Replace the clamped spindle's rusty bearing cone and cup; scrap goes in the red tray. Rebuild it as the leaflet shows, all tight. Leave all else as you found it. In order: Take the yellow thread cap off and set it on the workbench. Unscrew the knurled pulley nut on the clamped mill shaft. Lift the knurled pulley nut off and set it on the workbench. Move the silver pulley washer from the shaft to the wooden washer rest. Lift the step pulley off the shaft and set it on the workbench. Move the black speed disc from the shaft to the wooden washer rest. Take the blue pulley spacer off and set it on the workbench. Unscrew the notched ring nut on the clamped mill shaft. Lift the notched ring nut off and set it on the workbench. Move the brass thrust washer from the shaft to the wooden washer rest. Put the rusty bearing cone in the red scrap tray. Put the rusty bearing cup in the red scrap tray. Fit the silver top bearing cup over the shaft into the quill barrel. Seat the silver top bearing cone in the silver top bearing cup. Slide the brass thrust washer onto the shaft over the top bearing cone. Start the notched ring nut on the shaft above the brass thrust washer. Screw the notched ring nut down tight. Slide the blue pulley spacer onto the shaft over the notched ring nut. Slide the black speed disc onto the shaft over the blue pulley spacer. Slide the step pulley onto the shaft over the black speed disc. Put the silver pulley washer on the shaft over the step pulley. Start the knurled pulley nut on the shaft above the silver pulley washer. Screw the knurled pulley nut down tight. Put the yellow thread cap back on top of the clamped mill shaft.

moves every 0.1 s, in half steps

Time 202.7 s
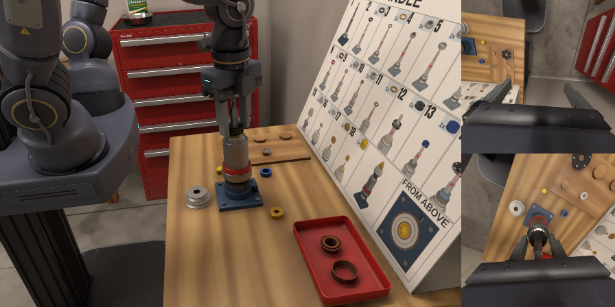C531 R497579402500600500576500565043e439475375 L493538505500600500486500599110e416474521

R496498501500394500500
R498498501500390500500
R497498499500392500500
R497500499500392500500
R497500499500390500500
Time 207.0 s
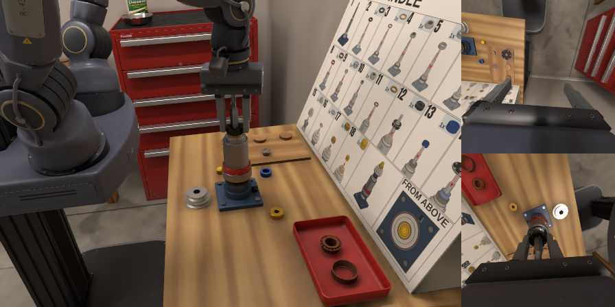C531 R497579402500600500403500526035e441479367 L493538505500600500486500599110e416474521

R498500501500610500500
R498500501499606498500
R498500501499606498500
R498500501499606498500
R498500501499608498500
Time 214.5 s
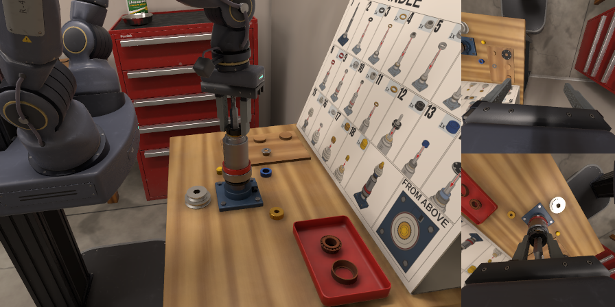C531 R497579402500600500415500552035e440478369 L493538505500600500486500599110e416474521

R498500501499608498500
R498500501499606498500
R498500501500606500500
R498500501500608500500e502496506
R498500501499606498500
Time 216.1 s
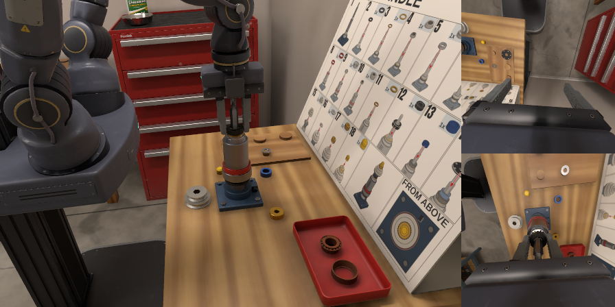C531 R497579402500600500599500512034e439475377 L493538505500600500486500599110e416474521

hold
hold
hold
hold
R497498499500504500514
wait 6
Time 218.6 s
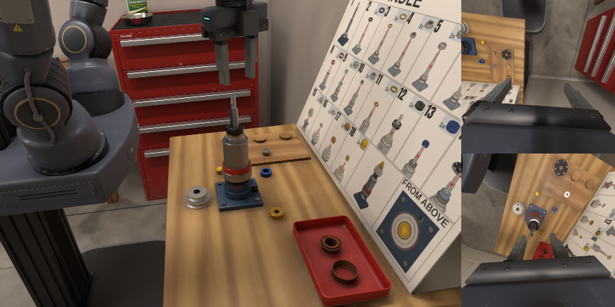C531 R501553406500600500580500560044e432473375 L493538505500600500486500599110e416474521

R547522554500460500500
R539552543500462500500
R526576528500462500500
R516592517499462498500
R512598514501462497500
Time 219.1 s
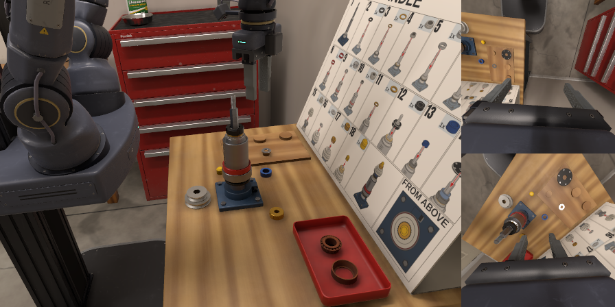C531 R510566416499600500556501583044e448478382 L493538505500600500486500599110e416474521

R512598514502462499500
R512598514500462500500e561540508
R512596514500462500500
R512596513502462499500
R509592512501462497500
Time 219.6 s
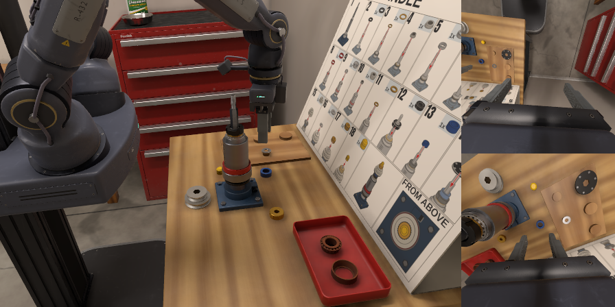C531 R514596420499600500519500598044e464488385 L493538505500600500486500599110e416474521

R506584509499462498500
R502562506500462500500
R501540502500464500500
R500518500500478500500
hold
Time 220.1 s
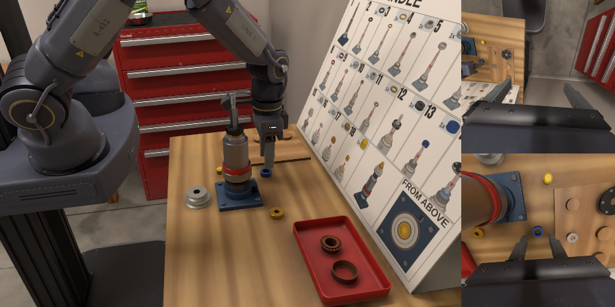C531 R515611422499600500488500599044e473497387 L493538505500600500486500599110e416474521

hold
hold
hold
R497508499
R496520500
R495530498
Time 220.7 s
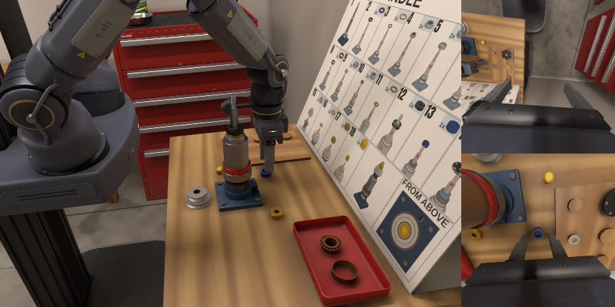C531 R515613422500600500488500599044e473498387 L493538505500600500486500599110e416474521

R495534498
R497530499
R498520501
R500508500501500497500
R497502499
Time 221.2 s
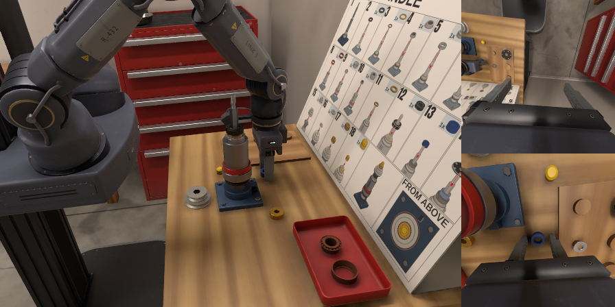C531 R515620422500600500488500599044e476501388 L493538505500600500486500599110e416474521

hold
R499498498500500500460
R500498500500500500460
R498498501500500500460
hold
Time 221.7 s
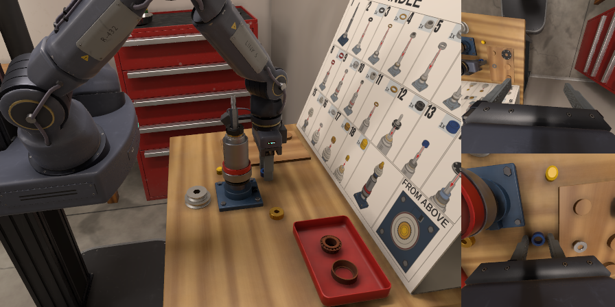C531 R515620422500600500488500599031e476501388 L493538505500600500486500599110e416474521

R497500499500500500461
hold
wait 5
R500488500
R498474501
R498452501
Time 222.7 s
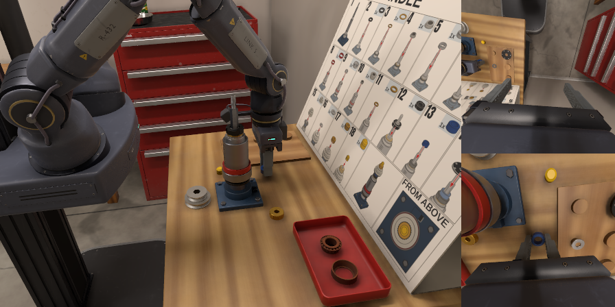C531 R515616422500600500488500599027e475500388 L493538505500600500486500599110e416474521

R497432499
R497412497
R493402494
R489398489
R486398486
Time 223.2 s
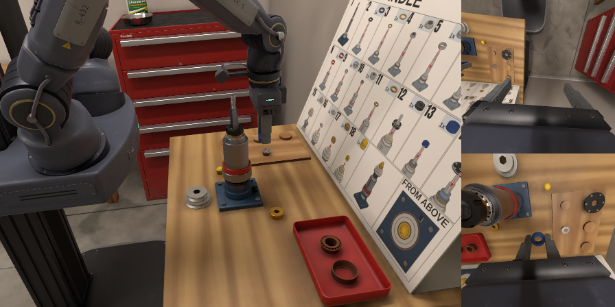C531 R513592420500600500488500599027e463488383 L493538505500600500486500599110e416474521

R483396485e446464472
R483398485
R485402484
R485398484
R483400483
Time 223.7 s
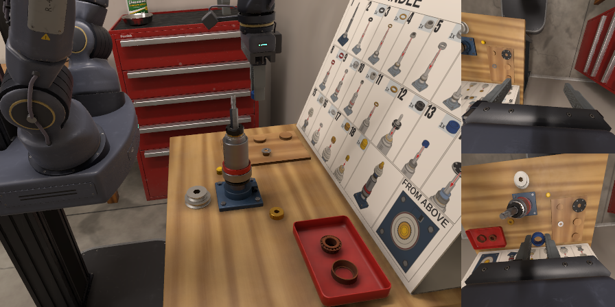C531 R510567416500600500488500599027e448479377 L493538505500600500486500599110e416474521

R478408478
R467430466
R455458451
R451488446
R455510453
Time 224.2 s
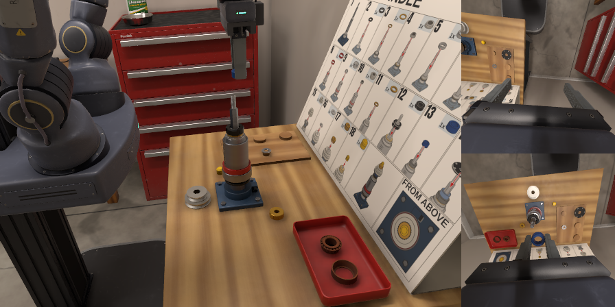C531 R501552406500600500488500599027e432474371 L493538505500600500486500599110e416474521

R474524472500498500500
R488530487
R495520498
hold
hold
hold
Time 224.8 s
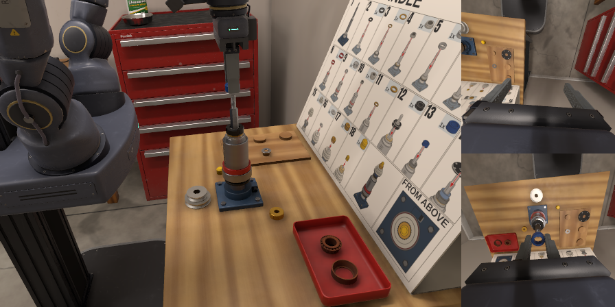C531 R497557402500600500487500599027e430474370 L493538505500600500486500599110e416474521

hold
R500508500
R502520499
R500532500
R498538501
R497542499
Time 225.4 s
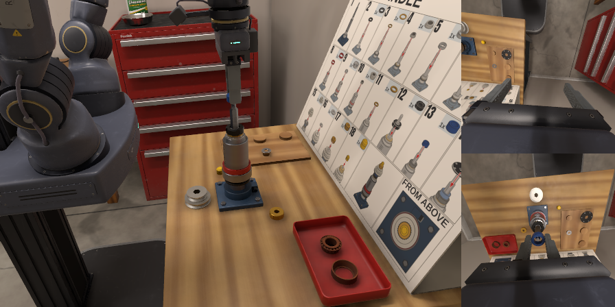C531 R498563402500600500487500599027e432475370 L493538505500600500486500599110e416474521

R497544499
R498542501
R500542500
R500534500
R500522500
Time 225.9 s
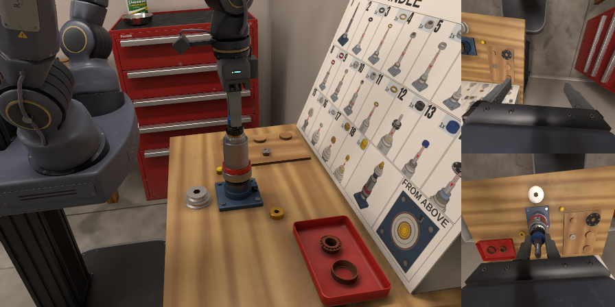C531 R498574402500600500487500599027e437476371 L493538505500600500486500599110e416474521

R498512501
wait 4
R498498501
hold
hold
hold
R498498501500500500513
hold
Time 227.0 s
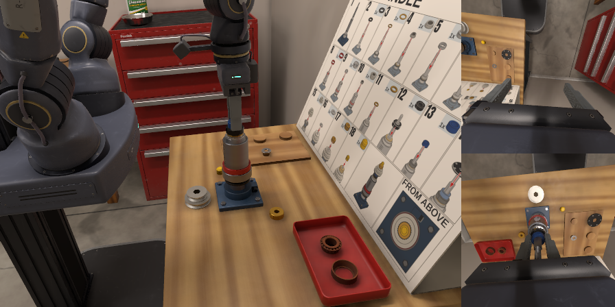C531 R498576402500600500487500599027e438476371 L493538505500600500486500599110e416474521

hold
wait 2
R497500499
hold
hold
R498482501
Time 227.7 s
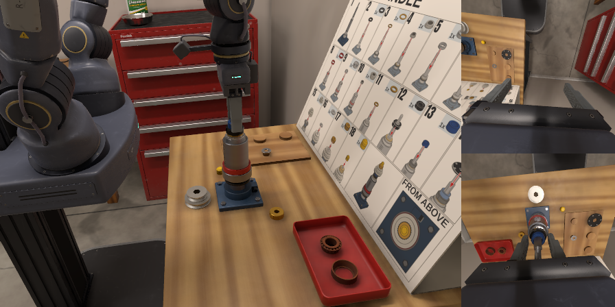C531 R498576402500600500487500599040e438476371 L493538505500600500486500599110e416474521

R500462500
R498434501
R498414501500500500532
R497412510
R497428525
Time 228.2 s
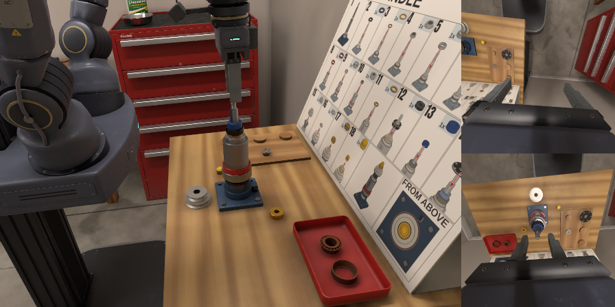C531 R498561402501600500487500599041e431474370 L493538505500600500486500599110e416474521

R499456556
R498488582
R498522591
R498548587
R498570581
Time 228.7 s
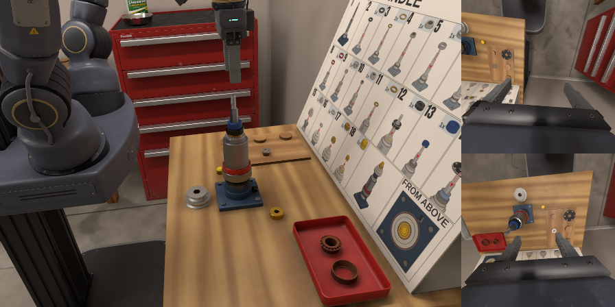C531 R497558423500600500487500599072e439475376 L493538505500600500486500599110e416474521

R498578570
R496584566
R496584566
R496586566
R497582564
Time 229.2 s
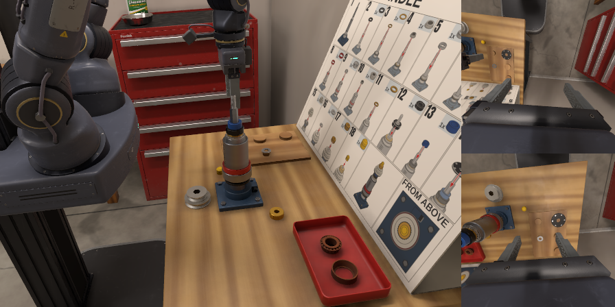C531 R497581441500600500487500599072e455481389 L493538505500600500486500599110e416474521

R499584567
R498580565
R498584559
R498580548e544548556
R498564529e534540536
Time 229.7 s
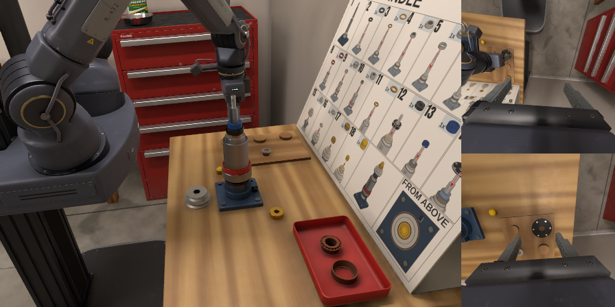C531 R496604458500600500487500599072e468493407 L493538505500600500486500599110e416474521

R499544509
R498520501
hold
hold
R499498498
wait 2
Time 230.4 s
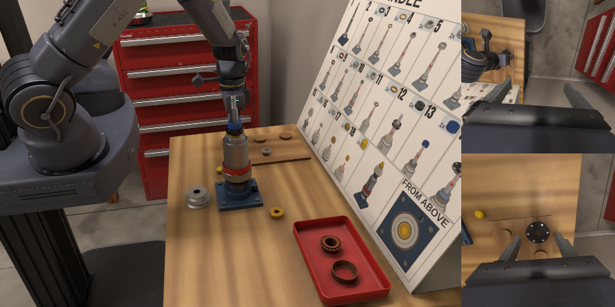C531 R497610459500600500487500599072e471496410 L493538505500600500486500599110e416474521

hold
R497512497
R497526497
R497530499
R497526499
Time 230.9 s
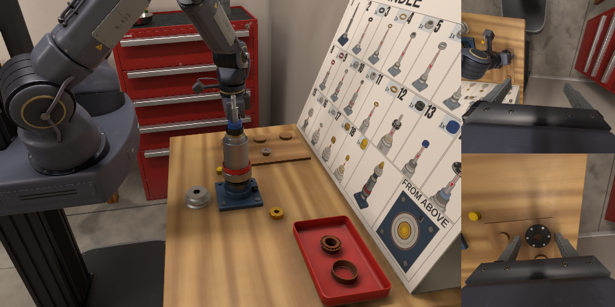C531 R496615459500600500487500599072e472498411 L493538505500600500486500599110e416474521

R497514499
hold
hold
R499500498500502500460
R499500498500502500460
R497498499500500500460
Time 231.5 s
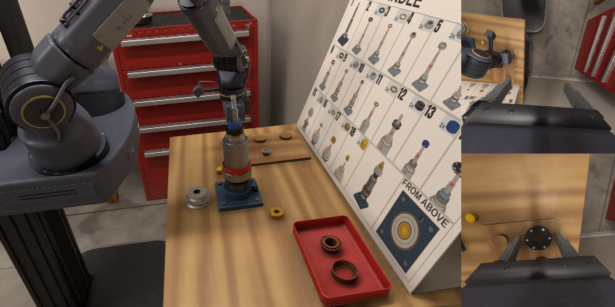C531 R496617459500600500488500599067e473499412 L493538505500600500486500599110e416474521

R497498499500500500460
R497498499500500500460
R499498498500500500490
R499498498500500500490
R500498500500500500490
hold
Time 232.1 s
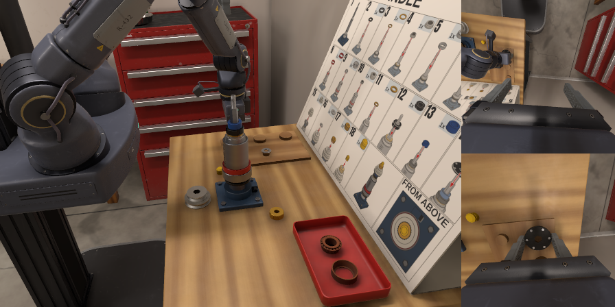C531 R496616459500600500488500599054e473499412 L493538505500600500486500599110e416474521

hold
R497500499
hold
R497498499
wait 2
R499486498
R499470498
R498444494
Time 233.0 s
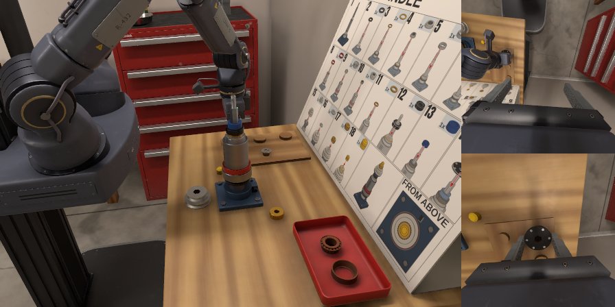C531 R496615459500600500488500599054e472498411 L493538505500600500486500599110e416474521

R497424486
R498408468
R499408449
R500408435
R499412434
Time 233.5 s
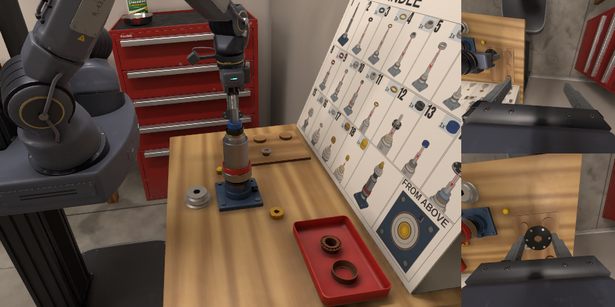C531 R496591449500600500488500599054e461485397 L493538505500600500486500599110e416474521

R499410432
R499410432
R499412434
R499412434
R499410432
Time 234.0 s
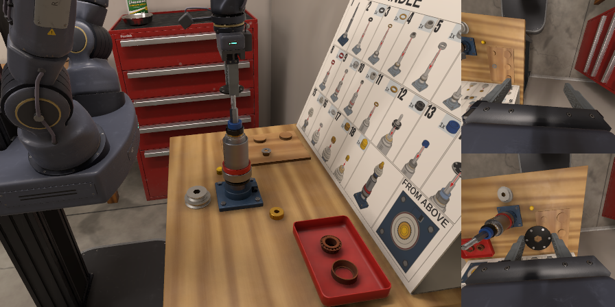C531 R497567431500600500488500599054e445477381 L493538505500600500486500599110e416474521

R499414427
R499434416
R499454406
R499482410
R499506423
